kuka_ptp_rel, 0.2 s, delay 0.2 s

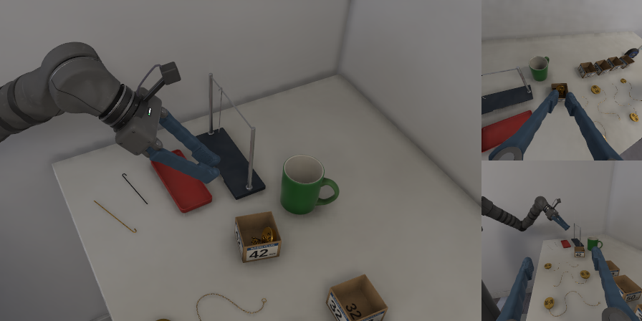R joints -2 37 20 111 -91 97 -98, 434 -265 227, 28 95 -11, 96 -27 11, 124. L joints 38 36 -30 120 -158 94 -14, 585 123 201, 57 -46 -67, -60 -80 4, 15. Camera 247 -377 838, 44 54 -72, 80 -60 4

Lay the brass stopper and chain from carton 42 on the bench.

L: PTP_REL {A1 6.94, A2 -2.60, A3 -10.88, A4 -8.39, A5 1.64, A6 -1.35, A7 6.06}
